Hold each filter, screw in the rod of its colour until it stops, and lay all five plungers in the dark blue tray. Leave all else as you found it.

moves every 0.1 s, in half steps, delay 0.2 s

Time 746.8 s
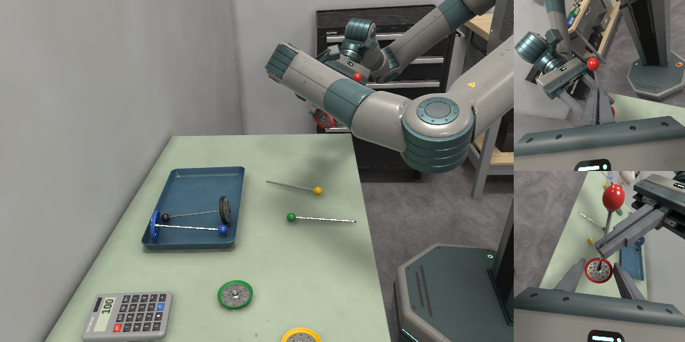C531 R535618501457567440414448504083e602617603 L545604499553557563538550422004e565577394

R503496503
R507490507
R514480517 L501496499
R525464532 L496484493499500501500
R533454543 L483472483498500504500
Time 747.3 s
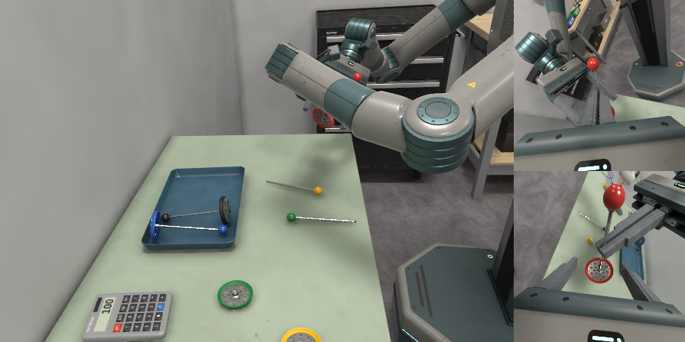C531 R536617501457567440414448504105e602617603 L545604499553557563538550422004e566577394

R531454542 L454468469494498514500
R526464533 L422478456491498525500
R515478519 L388506449483496541500
L367532447477496552500
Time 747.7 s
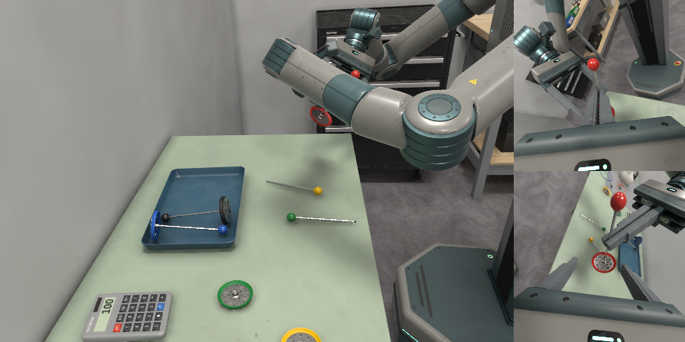C531 R540611507456567440415448504105e602614608 L542601497551559562537550422004e565574393

L357552448472496560500e478462515
L351558448469496563500
L350558447464496564500
L349556445464496564500
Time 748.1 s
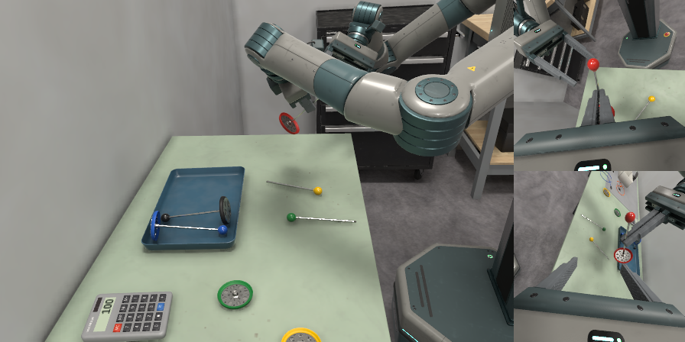C531 R541609509457567440414448504105e602613610 L522605488533576556526550417004e562568394

L349554445463498563500
L347552444462500561500
L347550444459500561500
L347548444457500560500
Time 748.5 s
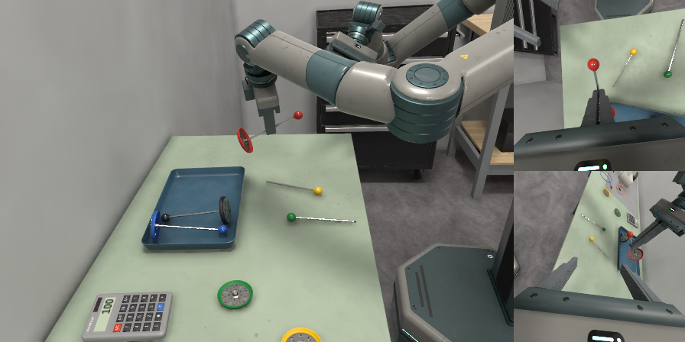C531 R541608509457567440414448504105e601613610 L496615479502592539511539409004e559564397

L347546444456498558500
L353546444456498555500
L374554449461500549500
L402562455468500539500
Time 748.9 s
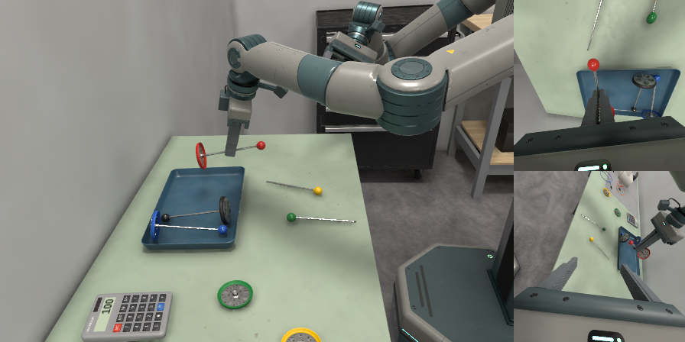C531 R541608509457567440414448504105e601613610 L470623469471594517501518402004e556564403

L442578462480500525500
L472586471
L494582476
L502568482
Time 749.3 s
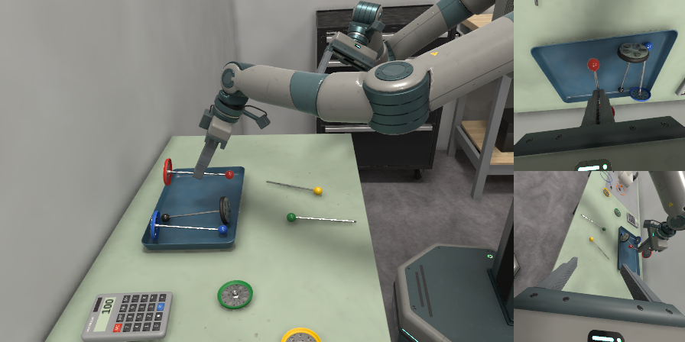C531 R541609509457567440414448504105e601613610 L452634461450587499500499400004e554568410

L503544486
L503526492
L502510496
L503504500499500501500
